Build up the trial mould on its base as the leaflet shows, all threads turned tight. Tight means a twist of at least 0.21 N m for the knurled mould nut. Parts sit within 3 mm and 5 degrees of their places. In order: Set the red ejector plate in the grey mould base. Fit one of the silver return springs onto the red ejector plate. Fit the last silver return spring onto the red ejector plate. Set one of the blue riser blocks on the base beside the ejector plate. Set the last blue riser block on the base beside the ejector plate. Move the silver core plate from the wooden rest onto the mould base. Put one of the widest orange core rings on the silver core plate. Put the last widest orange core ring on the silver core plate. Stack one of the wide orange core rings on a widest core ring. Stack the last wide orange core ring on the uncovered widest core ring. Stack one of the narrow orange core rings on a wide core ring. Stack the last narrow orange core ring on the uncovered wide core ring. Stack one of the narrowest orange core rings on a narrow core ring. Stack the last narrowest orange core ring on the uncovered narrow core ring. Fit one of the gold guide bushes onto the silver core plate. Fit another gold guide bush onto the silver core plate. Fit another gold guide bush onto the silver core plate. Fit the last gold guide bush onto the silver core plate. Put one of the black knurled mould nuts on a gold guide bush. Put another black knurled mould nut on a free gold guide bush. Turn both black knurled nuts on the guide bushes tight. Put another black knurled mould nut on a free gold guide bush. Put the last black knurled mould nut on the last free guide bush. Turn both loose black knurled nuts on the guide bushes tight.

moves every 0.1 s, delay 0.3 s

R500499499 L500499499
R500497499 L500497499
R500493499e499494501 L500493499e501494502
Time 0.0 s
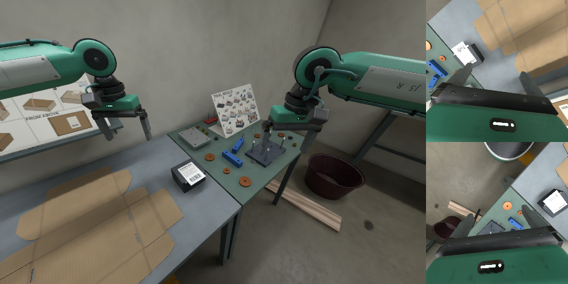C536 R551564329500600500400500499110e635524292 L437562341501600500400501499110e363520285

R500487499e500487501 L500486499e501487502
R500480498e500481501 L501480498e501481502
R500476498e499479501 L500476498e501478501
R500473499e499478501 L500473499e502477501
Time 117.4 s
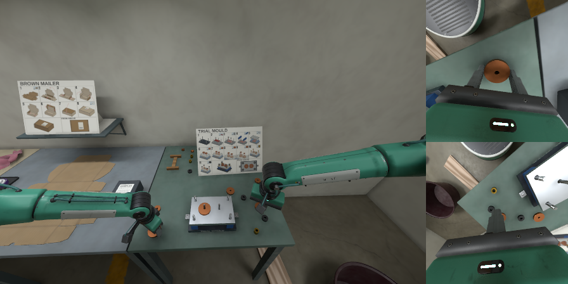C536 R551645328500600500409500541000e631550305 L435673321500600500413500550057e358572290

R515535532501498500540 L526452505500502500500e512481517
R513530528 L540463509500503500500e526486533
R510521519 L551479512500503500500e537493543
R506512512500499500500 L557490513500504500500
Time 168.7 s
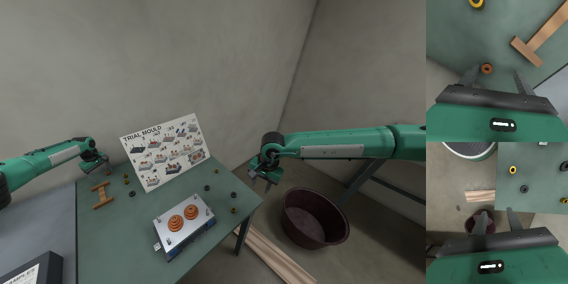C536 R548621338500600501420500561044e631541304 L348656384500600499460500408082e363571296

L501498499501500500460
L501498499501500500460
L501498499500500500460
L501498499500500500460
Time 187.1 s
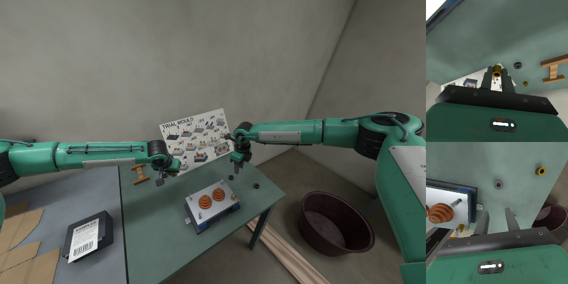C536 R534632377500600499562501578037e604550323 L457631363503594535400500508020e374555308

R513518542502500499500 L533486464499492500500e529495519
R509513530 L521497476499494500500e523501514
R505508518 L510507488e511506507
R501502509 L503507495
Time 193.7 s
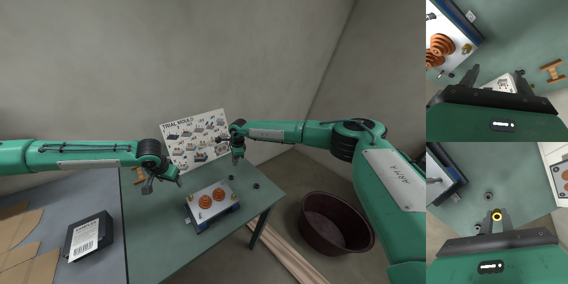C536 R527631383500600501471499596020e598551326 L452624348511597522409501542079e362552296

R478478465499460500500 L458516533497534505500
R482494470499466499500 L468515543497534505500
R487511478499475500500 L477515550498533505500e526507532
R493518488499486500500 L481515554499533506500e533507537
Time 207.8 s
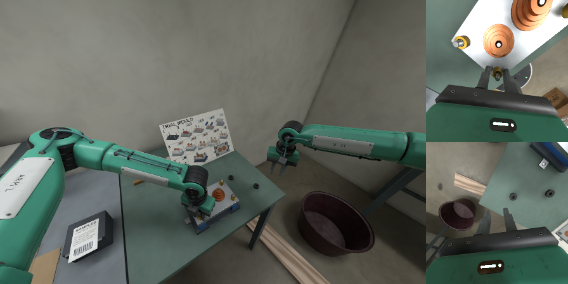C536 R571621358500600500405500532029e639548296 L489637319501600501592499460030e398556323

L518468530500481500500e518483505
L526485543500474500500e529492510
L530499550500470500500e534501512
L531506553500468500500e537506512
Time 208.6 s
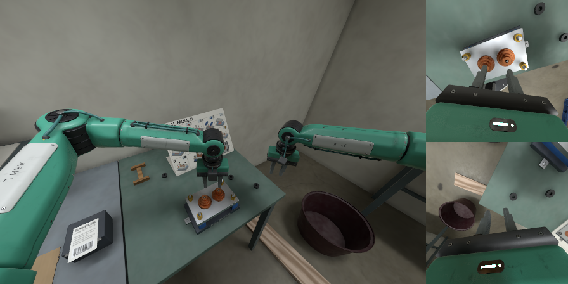C536 R571621358500600500405500532029e639547296 L505619345500600500599500514045e416548328

L531509552501468499500e552514504
L526521544501473499500
L519534534502479500500
L509546518502488500500
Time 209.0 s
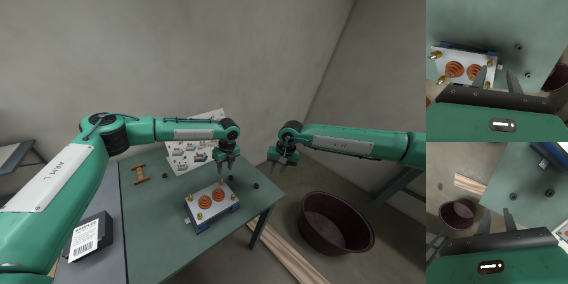C536 R571621358500600500405500532029e639548296 L519622368499600499580501559045e437553331

L502548505e515531498
L499538500e510521498
L499523499
L499510498
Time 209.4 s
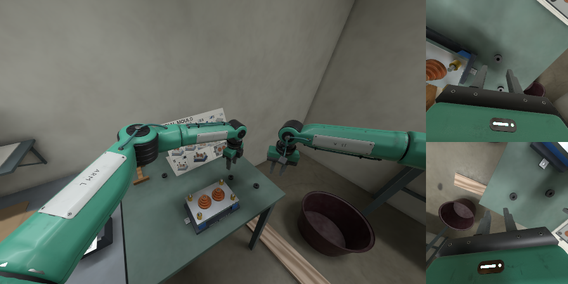C536 R570621357500600500405500532029e638547296 L526638380500600500562500578045e449565330

L499503498
hold
hold
L499504499500503500500
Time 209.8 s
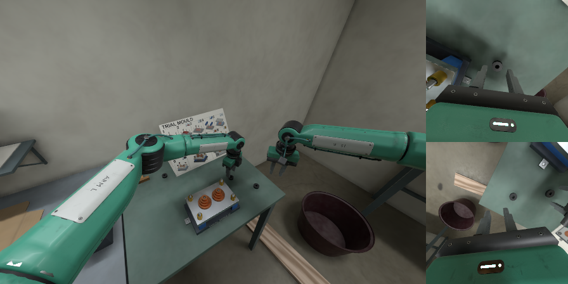C536 R571621357500600500405500532029e638548296 L526647380500600500563500578045e450568330

L500510499500506500500
L500516498500506500500
L500518498500505500500
L500517498
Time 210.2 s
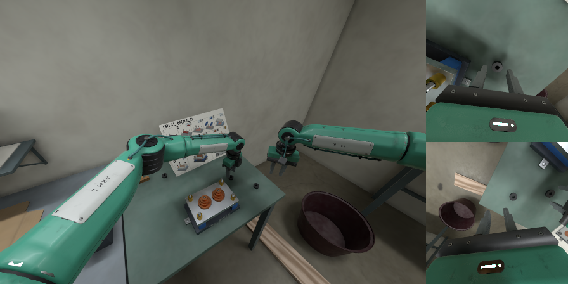C536 R571621358500600500405500532029e638548296 L526649380500600500566500575045e450570330

L499512499
L498506499
hold
L499499499
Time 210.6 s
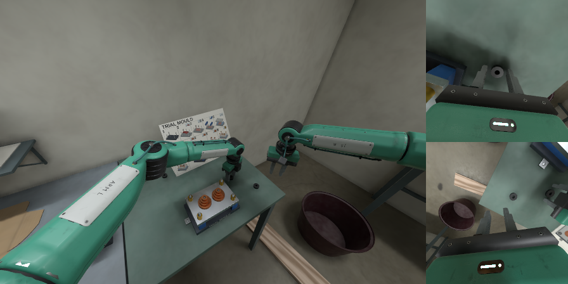C536 R571621357500600500405500532029e638548296 L526657380500600500569500572045e452574329

L499499499500500500460
L499499499500500500460
L499499499500500500460
L499499499500500500490
L499499498500500500490
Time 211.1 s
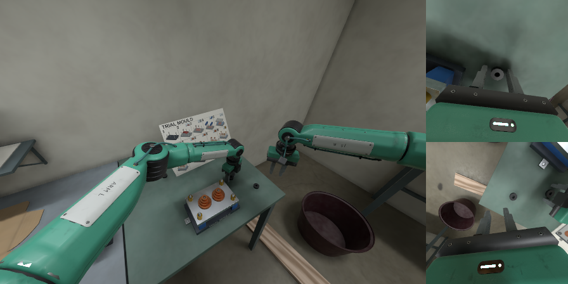C536 R571621357500600500405500532029e638548296 L526657380500600500569500572033e452575329

L499499498500500500490
L499499499
hold
hold
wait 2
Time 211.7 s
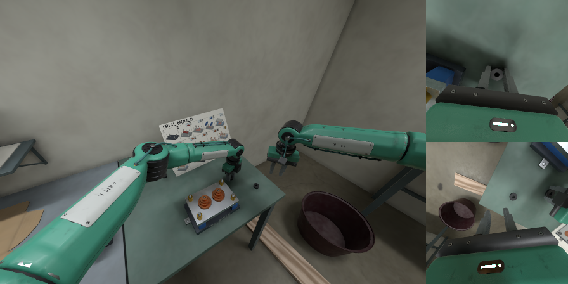C536 R571621358500600500405500532029e638548296 L526657380500600500569500572029e452575329

R497503500500497500500 L499492499
R494508502500493500500 L499482499
R490516504500486500500 L499466499e497479503
R486524506500480500516 L499453499
R482533508500474499500 L496443496500495500500
R479537510500470500500 L491442491500489500500
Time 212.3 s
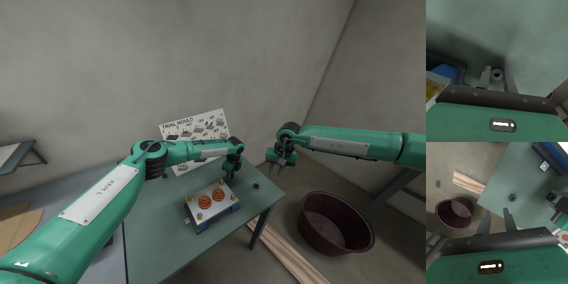C536 R568625359500600500402500521029e636549299 L526650380500600500569500572029e451570330

R479535509500471500500 L481453484500477499500e472470502
R483528508501476500500 L472469476500465499500e462474500
R488518505501484500500 L467484472500459500500e460481498
R493510503500491500500 L467494470499458500500e463489497
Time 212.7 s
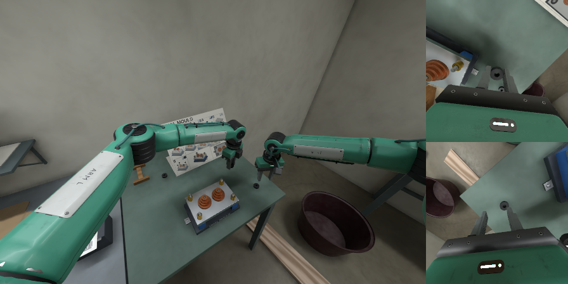C536 R560640363500600500402500480045e629556307 L522627376500600501555499584029e441556331

R497505500500496500500 L468499470499457499500e462492495
R499501499 L467501471500457500500e464493494
L466501471500457500500e464492492
L466500470499457499500e466492491
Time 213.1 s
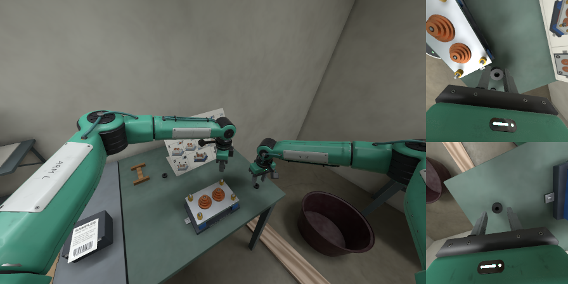C536 R557647365500600500407500464045e625559310 L509623365500600501496499600029e424548329

L467499471499457499500e465492489
L467500471500457500500e469494489
L467500471500457500500e467494487
L468500472500458500500e468494486
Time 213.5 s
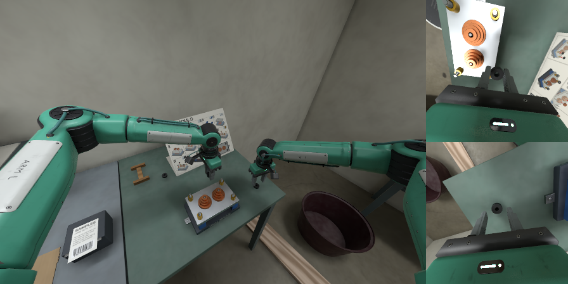C536 R557646365500600500407500464045e626559310 L495623353500600500437500578029e408544325

L471500474499461500500e471494486
L475502477499467500500
L484507485500479500500
L493511493500491500500
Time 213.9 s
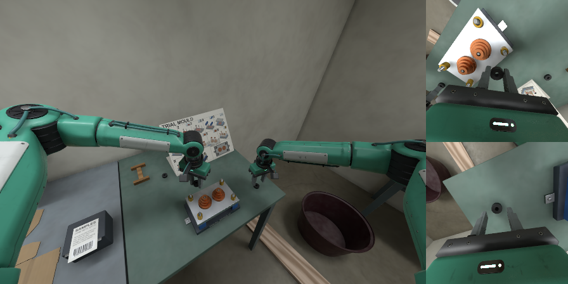C536 R557646365500600500407500464045e626559310 L481623341500600501404500526029e395541319

L498508498
hold
hold
hold
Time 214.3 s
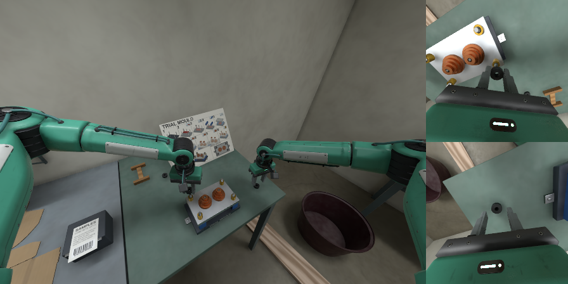C536 R557646365500600500407500464045e626559310 L477627338500600500400500507029e391542317

R500503500500504500500 L501502498
R500508502500509500500 L501506497499500500500
R500514502500512500500 L501506497
R499518501501511500500e492507506 L500504499
R499518500501507500500 L500505499
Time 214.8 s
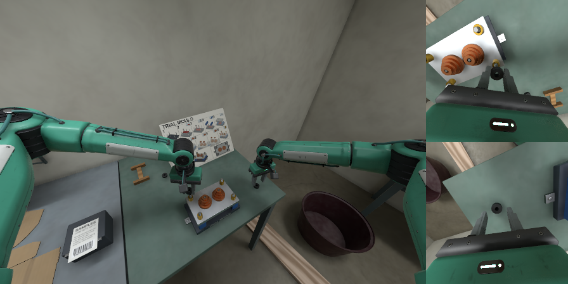C536 R558648366500600500405500468045e625560311 L477628337500600500400500507029e391543318

R500513499 L499506498
R500507499 L499507498
L500506499
L500505499
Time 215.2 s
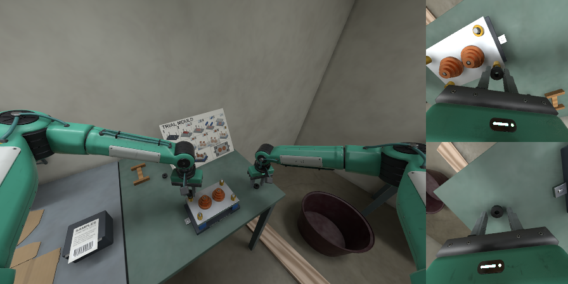C536 R557656366500600500402500481045e623564312 L477631337500600499400500507029e392545319

L499503499
hold
hold
hold
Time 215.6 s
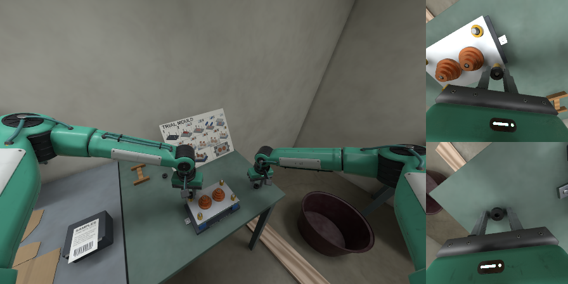C536 R557657366500600500402500481045e623564312 L477634337500600499400500507029e392546319

R499499499500500500460
R499499499500500500460
R499499499500500500460
R500499499500500500490
R500499499500500500490
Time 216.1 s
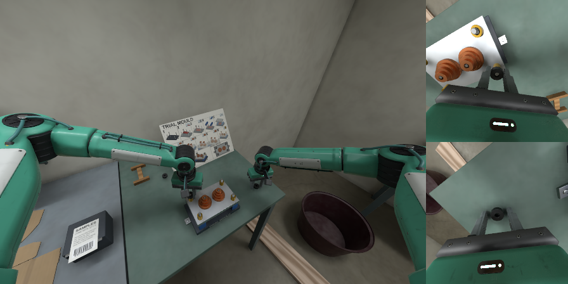C536 R557657366500600500402500481033e623564312 L477634337500600499400500507029e392546319

R500499499500500500490
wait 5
R499499499
R499499500
hold
hold
R499499499
hold
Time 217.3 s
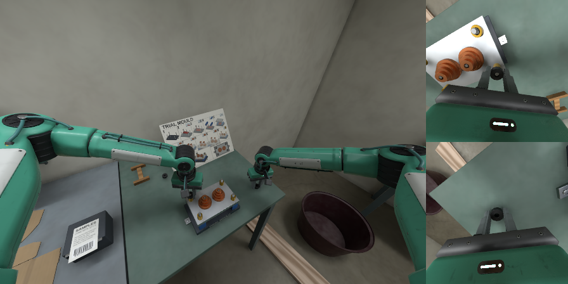C536 R557657366500600500402500481028e623564312 L477634337500600499400500507029e392546319

R499498499
R499492499
R499483499
R498467499
R496454497500498500500
R487448489500493500500
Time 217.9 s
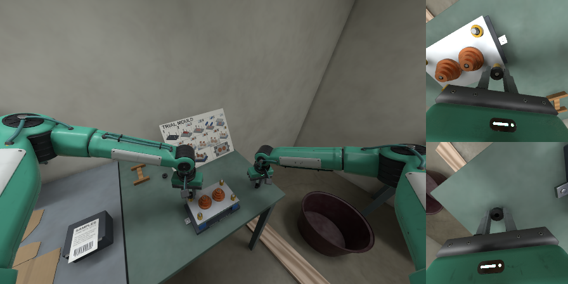C536 R557654366500600500402500481028e624563312 L477634337500600499400500507029e392546319

R476450481500487499500
R465462473499481499500e489481507
R456475466499476500500e483484511
R452485462499473500500
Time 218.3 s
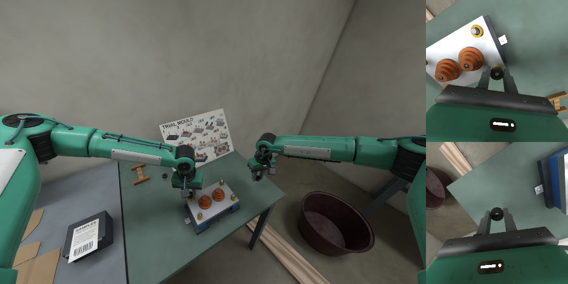C536 R552633362500600501404500471028e625554310 L477634337500600499400500507029e392546319

R453488462500473500500
R457491466500476500500
R464495471500480500500
R477503481499488500500
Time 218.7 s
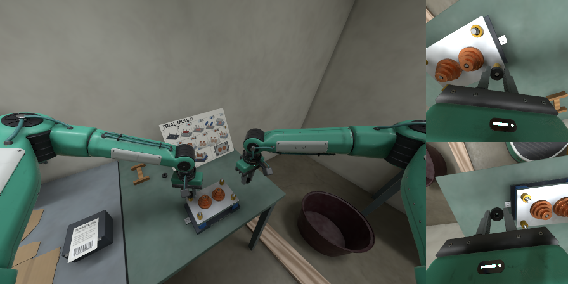C536 R533625347500600501422501437028e617548316 L478633337500600499400500507029e392546319

R490509491499494501500
R497508497
hold
hold
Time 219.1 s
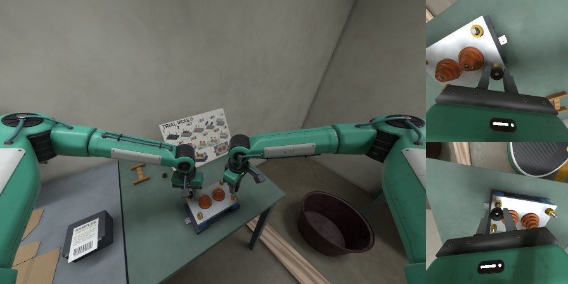C536 R522626339500600500437500422028e610548320 L478633337500600499400500507029e392546319

hold
R500502499501500500500 L499501499500523500500e502500501
R501504498 L499501499500546499500
R501505498 L499501499500555499500
R500505499 L499501499500556500500e499501500
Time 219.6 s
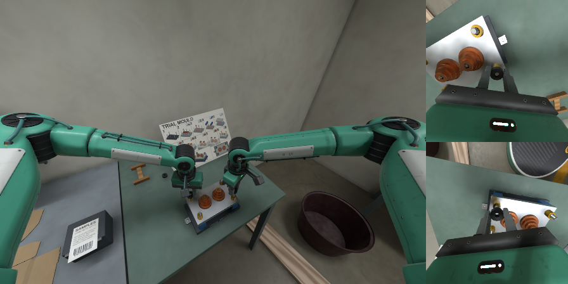C536 R522627339500600500437500422028e610549320 L478633337500600499401500511029e392546319

R499505500 L500501498500557500500
R500506499 L500501498500557500500
R500506499 L500501498499556499500e499503500
R500505499e499501501 L500501497499556500500
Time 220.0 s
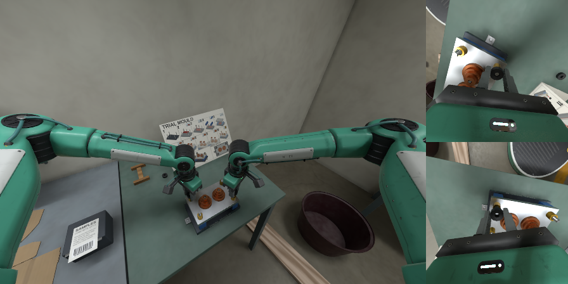C536 R522629338500600501437500422028e610551320 L477633337500600500439500580029e392546319

R500504499 L501501497500556500500
R500503499 L501501497499557500500
L501501496499557500500e500504501
L500501496499556499500e500501500
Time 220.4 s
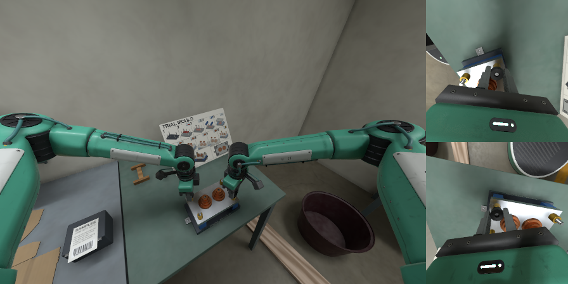C536 R522632338500600501437500422028e610551320 L477633338500600500518500598029e392546319

L500500496499556500500e502502501
L500500496499557500500e501503501
L500500495499557500500e501503501
L499500495499556500500e500502500
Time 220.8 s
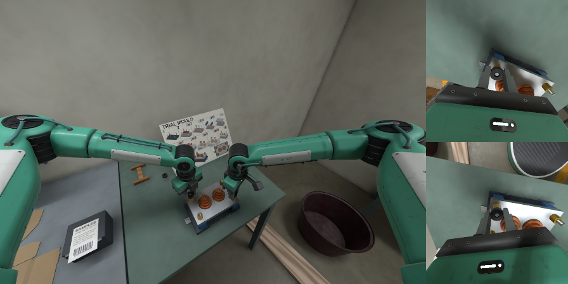C536 R522632338500600501437500422028e610551320 L477633338500600500585500553029e391547319

L499500495499556500500e500502500
L499500495499556500500e499503500
L498500495499557500500e499503500
L498500495499553501510e501503501
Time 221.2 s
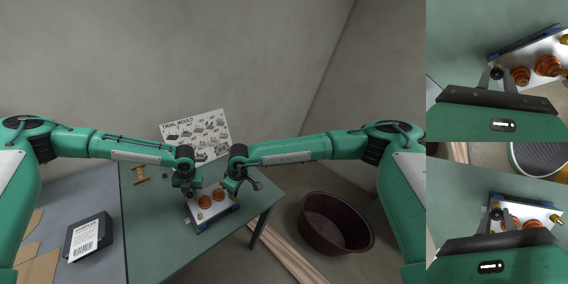C536 R522632338500600500437500422028e610551320 L478633338501600500596500473029e391547318

L498500496499533501509e501502501
L498500496499512500500
hold
hold
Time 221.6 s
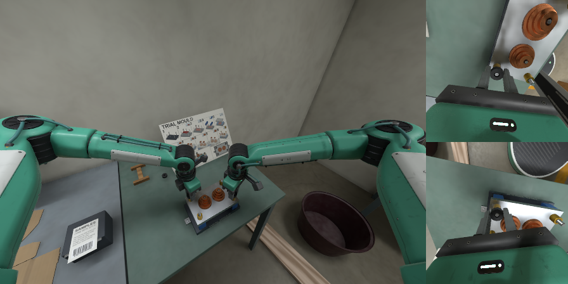C536 R522633338500600501437500422028e609552320 L478634337500600500550500413038e391548319

hold
hold
hold
hold
L501499500
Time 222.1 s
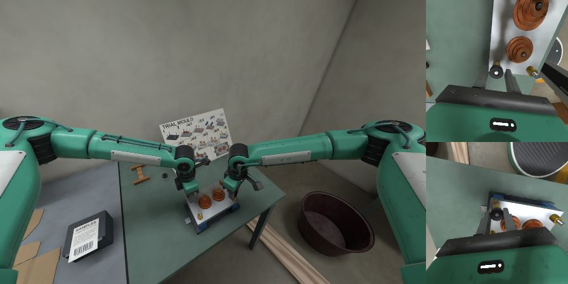C536 R522633338500600501437500422028e610552320 L477634337500600499546499411038e391548319

hold
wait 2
R500501499500523501500 L499500499500476500500
R500501499500546501500 L499500499500452500500e500500500
R500501499500555501500 L500499499500443501500
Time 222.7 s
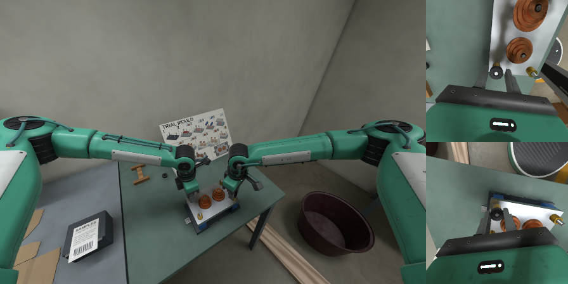C536 R522633338500600501437500422028e610552320 L478634337500600499546499411038e391548319

R500501499500556501500e499502500 L501499499500442501500e501498501
R499501499500556501500 L500499499500442500500
R499501499500556501500 L500499499501442500500e500499500
R499501499500556501500 L500500499500442501500
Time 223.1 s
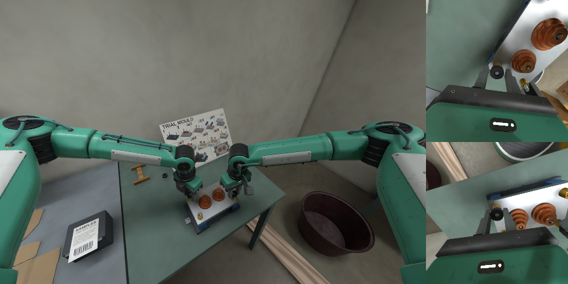C536 R522633339499600501403500475028e610552320 L478634337500600499591499460038e392547319

R499501499500556501500 L500500499500442501500e501499501
R499501499501556501500 L500499499500441500500
R499500499501556501500e499502500 L500499499500441500500e502500501
R499500499501556501500 L499500499500442500500
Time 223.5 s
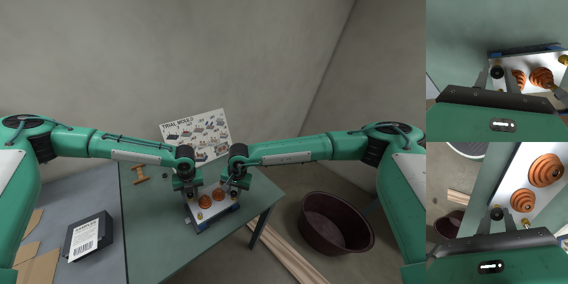C536 R522633339500600500416500554028e610553320 L478634337500600499590500544038e392547319

R499500499501556501500 L499499499500442501500e502500501
R499500499501556501500 L499499499500442501500
R499500499501556501500e500503500 L500499499500442500500e503500501
R499500499501557501500 L500500499500442500500
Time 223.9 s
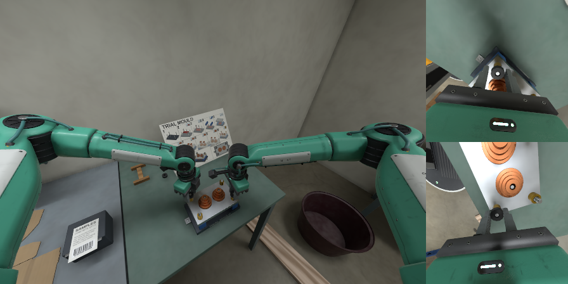C536 R522633338500600500484500599028e610554320 L478634337501600499524501597038e392547319

R499500499501556501500 L500499499500442500500e503500501
R499500499501556501500e500502500 L500499499500442501500
R499500499501556501500 L500499499501442501500
R499500499500556501500 L499499499501441500500e501499500
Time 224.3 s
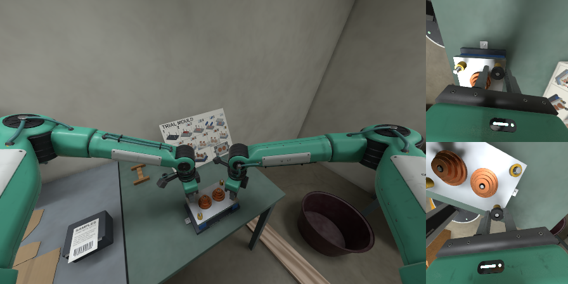C536 R522633338500600500562500578028e611555320 L478634337500600499441501581038e392547319

R499500499500555501500 L499499499500441500500
R499500499500555501500e499503500 L500499499500442500500e502500501
R499500499500555501500 L500500499500442500500
R499500499500556501500 L500499499500442500500e500499500
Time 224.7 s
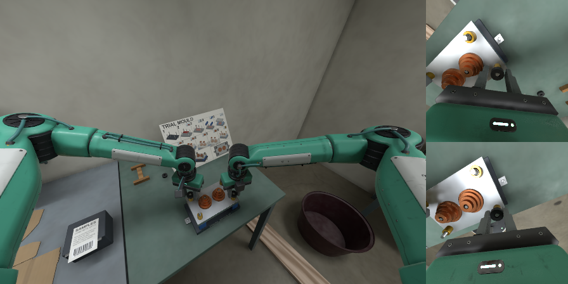C536 R522633338499600501600501506028e611556320 L478634337500600499400500506038e392546319

R499500499500556501500 L500499499500446500500
R499500499501555501500e500503500 L500499499501466500500
R499500499501552501510 L500500499500488500463
R499500499500533501509 L500499499500498500500
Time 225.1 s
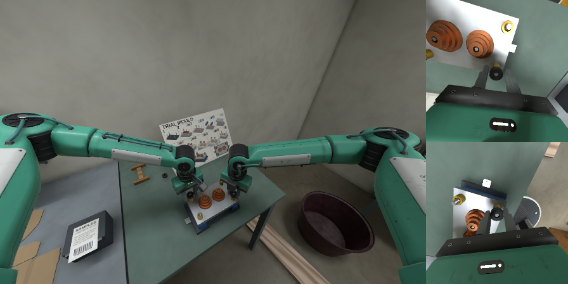C536 R522633338500600500572501431028e611557320 L478634337500600499430499428038e392545319

hold
L499499498
R500498498501500500500
R500499499
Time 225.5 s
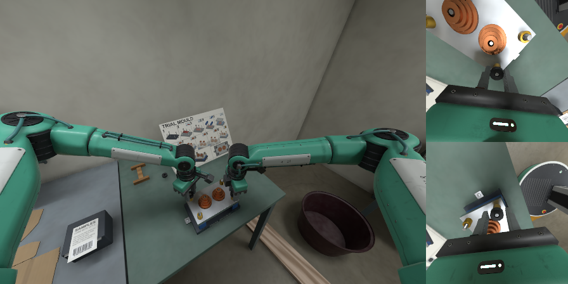C536 R522633338499600500520500402038e611557320 L478633337501600499447500415029e392545319

hold
hold
hold
hold
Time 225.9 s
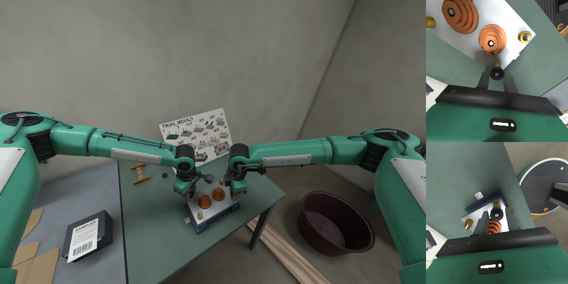C536 R522633338499600501520501402037e611557320 L478633337501600499447500415029e392545319

hold
R500499499500476500500 L499499498500525500500e502499501
R500499499500451500500 L499499498500549500500
R500499499500442499500 L499499498500558500500
R500499498500442499500e498497501 L499499498500559500500e499502500
R500499499500442500500 L499499498500559500500
R500499499501442500500 L500499498500559500500e502501501
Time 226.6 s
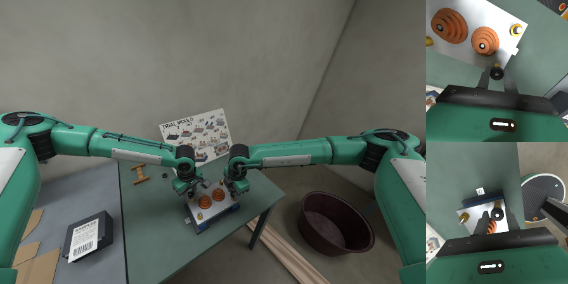C536 R522633338499600501562501421037e611557320 L478634337500600499415500448029e392546319

R499499499501442500500 L500499498500559500500
R499499499500442499500e498496501 L500499498500558499500e500501500
R500499499500442499500 L500499498499558500500
R500499499500442500500 L500499498499559500500
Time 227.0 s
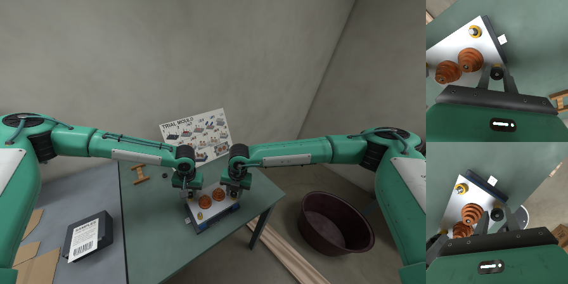C536 R522633338499600501600501496037e611556320 L478634337500600500405500532029e392546319

R501499498500442500500e500498500 L501499498499559500500e501501501
R501499498500442500500 L501499498500558499500
R500499499501441500500 L501498498499558499500
R500499499501442500500 L501498497499558500500e501503501
